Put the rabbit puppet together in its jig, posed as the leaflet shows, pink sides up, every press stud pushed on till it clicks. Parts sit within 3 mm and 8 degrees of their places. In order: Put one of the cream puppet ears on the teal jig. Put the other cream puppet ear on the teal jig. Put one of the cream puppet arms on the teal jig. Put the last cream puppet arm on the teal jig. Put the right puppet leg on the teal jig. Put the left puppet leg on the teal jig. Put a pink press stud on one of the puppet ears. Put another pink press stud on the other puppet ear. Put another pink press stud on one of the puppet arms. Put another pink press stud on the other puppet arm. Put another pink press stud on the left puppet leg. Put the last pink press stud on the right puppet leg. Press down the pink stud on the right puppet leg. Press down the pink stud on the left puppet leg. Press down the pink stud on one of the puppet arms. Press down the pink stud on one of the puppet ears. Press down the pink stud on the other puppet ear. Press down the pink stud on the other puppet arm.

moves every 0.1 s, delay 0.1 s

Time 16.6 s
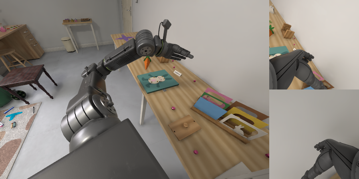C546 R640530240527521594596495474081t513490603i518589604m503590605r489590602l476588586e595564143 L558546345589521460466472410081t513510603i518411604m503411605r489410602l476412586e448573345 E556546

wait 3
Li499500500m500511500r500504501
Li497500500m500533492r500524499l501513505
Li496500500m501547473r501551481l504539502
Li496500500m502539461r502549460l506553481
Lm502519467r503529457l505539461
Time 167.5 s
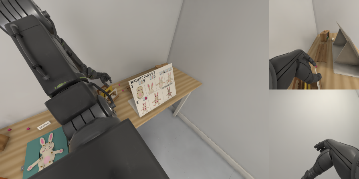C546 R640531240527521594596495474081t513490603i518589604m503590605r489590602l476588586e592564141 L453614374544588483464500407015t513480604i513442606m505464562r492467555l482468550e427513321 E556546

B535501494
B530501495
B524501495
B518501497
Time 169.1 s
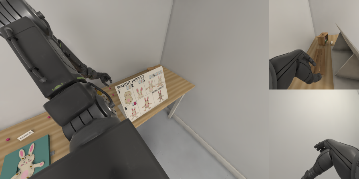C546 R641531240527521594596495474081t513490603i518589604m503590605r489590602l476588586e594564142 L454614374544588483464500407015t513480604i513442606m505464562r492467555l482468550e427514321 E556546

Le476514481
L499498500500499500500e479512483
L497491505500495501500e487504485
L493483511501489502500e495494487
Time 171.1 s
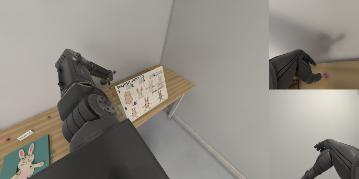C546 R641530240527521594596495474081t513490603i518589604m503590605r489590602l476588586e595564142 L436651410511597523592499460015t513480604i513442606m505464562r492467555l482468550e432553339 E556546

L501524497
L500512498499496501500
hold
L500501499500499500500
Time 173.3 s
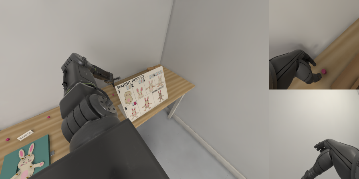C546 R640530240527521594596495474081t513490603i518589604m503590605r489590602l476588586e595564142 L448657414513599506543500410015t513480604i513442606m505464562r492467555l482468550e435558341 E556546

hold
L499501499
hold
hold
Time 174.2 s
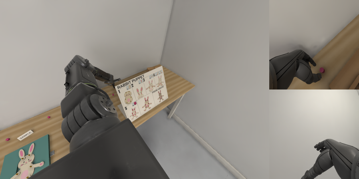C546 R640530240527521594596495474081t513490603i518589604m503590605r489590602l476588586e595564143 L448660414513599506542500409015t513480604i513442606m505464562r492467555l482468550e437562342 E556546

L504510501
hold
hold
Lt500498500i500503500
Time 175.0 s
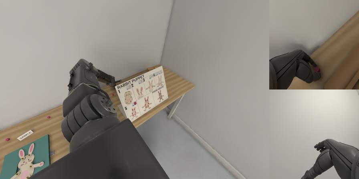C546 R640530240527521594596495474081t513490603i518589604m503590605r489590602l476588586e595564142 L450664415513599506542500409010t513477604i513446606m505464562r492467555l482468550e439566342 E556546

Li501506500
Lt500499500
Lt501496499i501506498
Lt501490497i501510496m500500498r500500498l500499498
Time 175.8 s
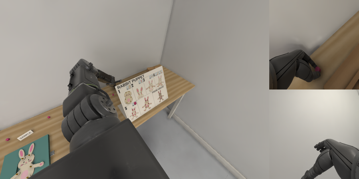C546 R640530240527521594596495474081t513490603i518589604m503590605r489590602l476588586e595564142 L450664415513599506542500409003t513474604i514452605m505464560r492467553l482467548e439566342 E556546

Lr500500498l500500498
Lt501495498m500500498
Lm500499499r500499499l500499499
hold
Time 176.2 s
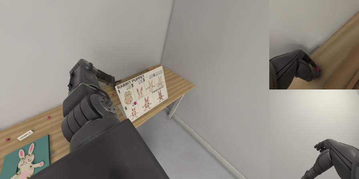C546 R640530240527521594596495474081t513490603i518589604m503590605r489590602l476588586e595564142 L450664415513599506542500409004t512474605i513451606m506464557r492467551l482467546e439566342 E556546

hold
hold
L500489499
L500477499
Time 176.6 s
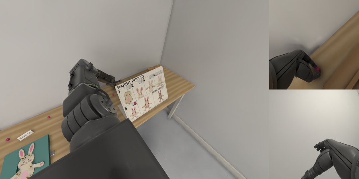C546 R640530240527521594596495474081t513490603i518589604m503590605r489590602l476588586e595564142 L450664415513599506542500409005t513474604i513451606m506463556r492466550l482466545e439566342 E556546

L499459499
L499446498
L500434498
L500429498t500493498i501508497r500499499
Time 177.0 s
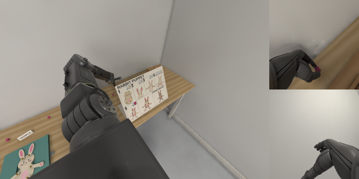C546 R640530240527521594596495474081t513490603i518589604m503590605r489590602l476588586e595564142 L450657415512599506542500409005t513474604i513451606m506463556r492466550l482466545e435558341 E556546

L500431498t501492498i502509497m500500499l500500499
L500439498t501490498i502510497m500500498r500499498
L500454498t502489497i502510496l500499498e487478487
L500469499t501488497i501511496m500500498r500499498
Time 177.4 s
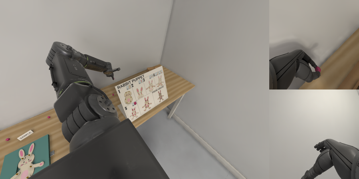C546 R641530240527521594596495474081t513490603i518589604m503590605r489590602l476588586e595564143 L450633415512599506542500409004t513474604i514452606m506463555r492465549l482466544e428544336 E556546

L500483499t502487496i502512495
Lt501491497i501508497
Lt501494499i501505499
Lm500500501r500500501l500501501
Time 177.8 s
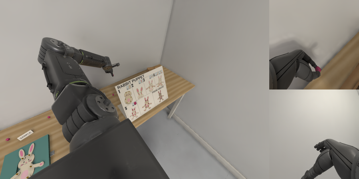C546 R641530240527521594596495474081t513490603i518589604m503590605r489590602l476588586e595564143 L450625415513599506542500409004t513473604i514452605m506462554r492464547l482465543e426541334 E556546

Lt501495499m500500502
Li501506498r500501502l501501502
B499500502
B497499509
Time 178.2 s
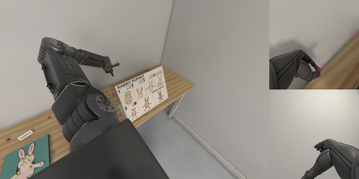C546 R641530240527521594596495474081t513490603i518589604m503590605r489590602l476588586e595564143 L450625415513599506542500409004t513474605i514451606m506463555r492464549l482466544e426541334 E556546

B494497520
B490495531
B487493540
B484491549
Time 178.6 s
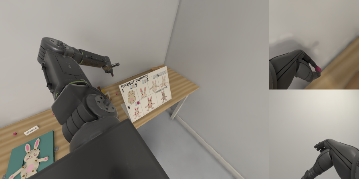C546 R640530240527521594596495474081t513490603i518589604m503590605r489590602l476588586e594564142 L450625415513599506542500409005t513474605i514452606m506462555r492465550l482466545e425541333 E556546

B482490557
B480489565
B478488571
B477487576
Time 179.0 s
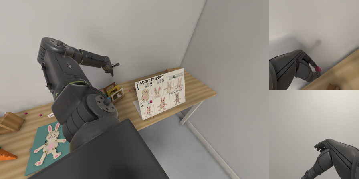C546 R640530240527521594596495474081t513490603i518589604m503590605r489590602l476588586e594564142 L450625415513599506542500409005t513474605i514452606m506462555r492465550l482466545e426541334 E556546

B476486579
B475485582
B474485583
B475486582
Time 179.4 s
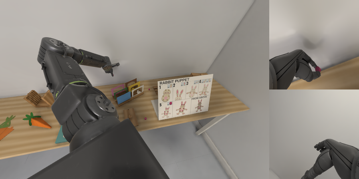C546 R641530240527521594596495474081t513490603i518589604m503590605r489590602l476588586e595564142 L450625415513599506542500409005t513474605i514452606m506462555r492465550l482466545e426541333 E556546

B475486580
B476486576
B478487572
B480489566
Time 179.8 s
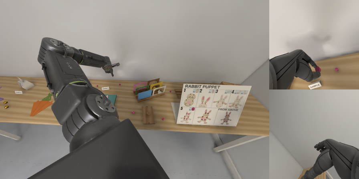C546 R641530240527521594596495474081t513490603i518589604m503590605r489590602l476588586e595564142 L450625415513599506542500409005t513474605i514452606m506462555r492465550l482466545e426541333 E556546

B482490559
B484492551
B487493542
B490495532
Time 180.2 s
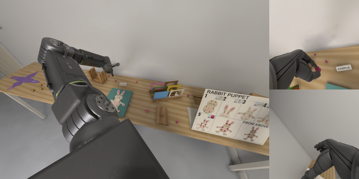C546 R641530240527521594596495474081t513490603i518589604m503590605r489590602l476588586e595564143 L450625415513599506542500409005t513474605i514452606m506462555r492465550l482466545e426541334 E556546

B493496522
B496498511
Lt502494498i500505498
hold
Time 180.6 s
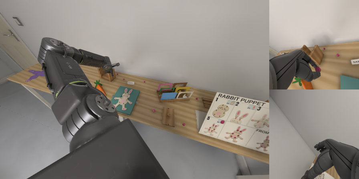C546 R641530240527521594596495473081t513490603i518589604m503590605r489590602l476588586e595564143 L450625415513599506542500409005t513474605i514452606m506462555r492465550l482466545e426541334 E556546

hold
hold
hold
hold
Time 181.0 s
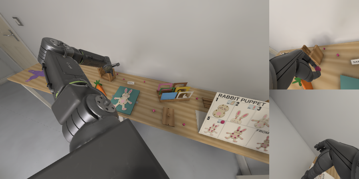C546 R641531240527521594596495474081t513490603i518589604m503590605r489590602l476588586e595564142 L450625415513599506542500409004t514474604i513451605m506462555r492465550l482466545e426541334 E556546

Lt500494499
hold
hold
hold
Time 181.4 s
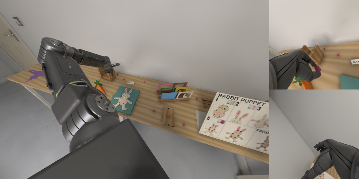C546 R641530240527521594596495474081t513490603i518589604m503590605r489590602l476588586e595564143 L450625415513599506542500409004t514474604i513451605m506462555r492465550l482466545e426541334 E556546

L500500498
L505504495
L511510490500499500500t499494498
L521519483500497500500
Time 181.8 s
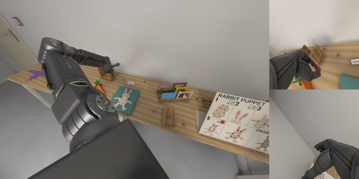C546 R641530240527521594596495474081t513490603i518589604m503590605r489590602l476588586e595564143 L450625415513599506542500409004t514474605i513451605m506462555r492465550l482466545e426541334 E556546

L529527476500496500500
L536533471500496500500
L541537467500496500500
L543540466500495500500
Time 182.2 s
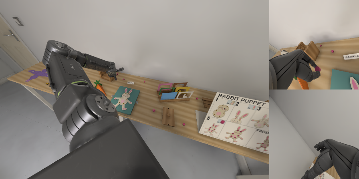C546 R641530240527521594596495474081t513490603i518589604m503590605r489590602l476588586e595564143 L459633409512599506545500411004t513473604i513451605m506462555r492465550l482466545e428544336 E556546

L543541465500495500500
L539540468500495500500
L534536473500496500500
L523530481
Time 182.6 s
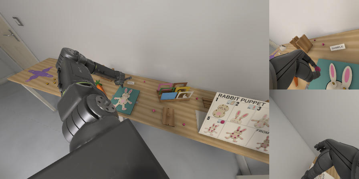C546 R640530240527521594596495474081t513490603i518589604m503590605r489590602l476588586e595564143 L472646398512599507550500413004t513473604i513451605m506462555r492465550l482466545e433553340 E556546

L513522489
L505514495
L501508498
L500504498
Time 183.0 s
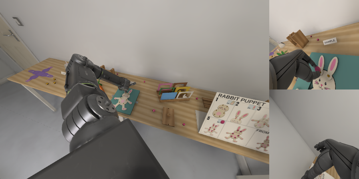C546 R640530240527521594596495474081t513490603i518589604m503590605r489590602l476588586e594564142 L478654394512599507552500414004t513473604i513451605m506462555r492465550l482466545e437560342 E556546

hold
L499500499
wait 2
L498499500
L496499501
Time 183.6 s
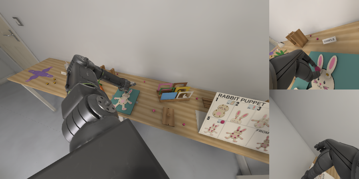C546 R640530240527521594596495474081t513490603i518589604m503590605r489590602l476588586e594564142 L478656393512599507552500414004t513473604i513451605m506462555r492465550l482466545e438561342 E556546

L495500501
L496502500
L497504499
L499505499
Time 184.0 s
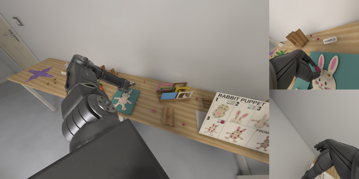C546 R640530240527521594596495474081t513490603i518589604m503590605r489590602l476588586e594564142 L477656394512599507552500414004t513473604i513451605m506462555r492465550l482466545e437561342 E556546

L499505499
L499505499
L499505499
hold
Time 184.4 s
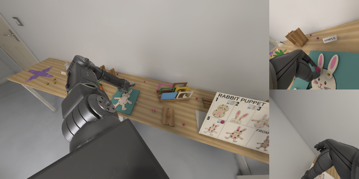C546 R640530240527521594596495474081t513490603i518589604m503590605r489590602l476588586e594564142 L477658394512599507552500414004t513473604i513451605m506462555r492465550l482466545e438562343 E556546

hold
hold
hold
hold
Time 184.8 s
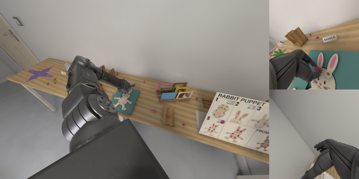C546 R640530240527521594596495474081t513490603i518589604m503590605r489590602l476588586e594564142 L477659394512599507552500414004t513473604i513451605m506462555r492465550l482466545e438562343 E556546

Lt501497499i501503499
Lt500499500i500501500
Lt500501500i500499500
Lt500501500i500499500
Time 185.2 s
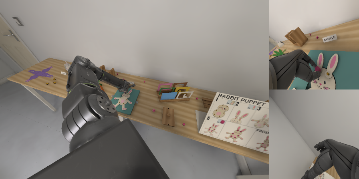C546 R640530240527521594596495474081t513490603i518589604m503590605r489590602l476588586e594564142 L477659394512599507552500414005t513474604i513451606m506462555r492465550l482466545e438562343 E556546

Lt500502500i500498500
Lt500503500i499497500
Lt500506500i499492500m500500502r500500502l500500501
Lt500504500l500500502
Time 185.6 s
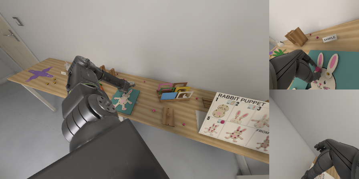C546 R640530240527521594596495474081t513490603i518589604m503590605r489590602l476588586e594564142 L477659394512599507552500414009t513477604i513448606m506462556r492465550l482466545e438562343 E556546

Lt500501500l500500503
Lm500500502r500500502
L500495499t500500501
L500483499501502499500t500501500l500500501
L504469497502507498500m500500502r500500502
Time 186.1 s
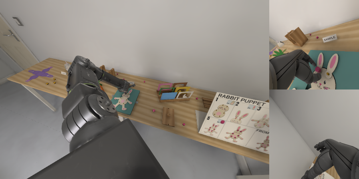C546 R640530240527521594596495474081t513490603i518589604m503590605r489590602l476588586e594564142 L477659394512599507552500414015t513479605i512441606m506463558r492465553l482466548e438562343 E556546

L512453491502516495500
L525449482503523493500l500501501
L542457472503527492500m499500502r500501501
L556472463503528492500
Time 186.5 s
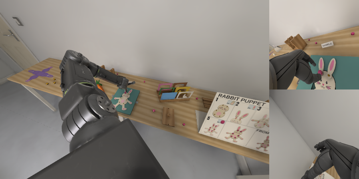C546 R640530240527521594596495474081t513490603i518589604m503590605r489590602l476588586e595564142 L480647392517598507540500408016t513480604i512441606m506463560r492465554l482466549e433553340 E556546

L565486458502527492500l500500501
L568494457501526492500m500501501
L569498456500525492500
L569499456499525492500
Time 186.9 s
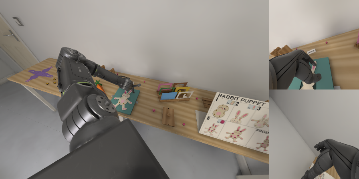C546 R641530240527521594596495474081t513490603i518589604m503590605r489590602l476588586e595564143 L500640380526596503511501401016t513480604i512441606m505463562r492466555l482467550e433552340 E556546

L569499456499525492500
L569499456499525492500
L569499456499525492500
L569499457498525492500e531529510
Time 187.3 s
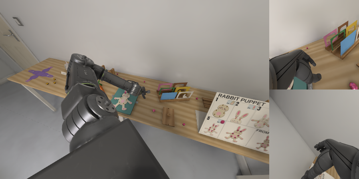C546 R640530240527521594596495474081t513490603i518589604m503590605r489590602l476588586e594564143 L523640365534594494483500401015t513480604i512441606m505464562r492466555l482467550e439561343 E556546

L569499457497524492500
L569499457497524492500
L570499457497524493500
L570500457496525493500
